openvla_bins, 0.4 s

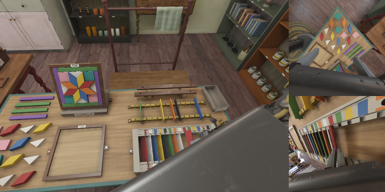R 258 248 738, -60 49 64, 80 29 53, 5. L -694 46 406, -1 61 79, -56 -66 50, 110. Camera 803, 3 -60 -80

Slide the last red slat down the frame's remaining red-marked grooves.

110 142 147 123 127 125 0 128 128 128 128 128 128 255
